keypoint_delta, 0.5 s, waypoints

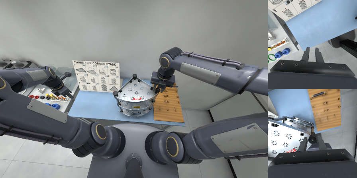R 145 448 291, 0 100 0, 97 0 -25, 35. L -446 554 304, 0 100 0, 82 0 -57, 20. Base. Camera 785, 0 83 55, 100 0 0

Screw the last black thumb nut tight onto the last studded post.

R501500501516500443481500554 L500500500500500500500500500 B500500500
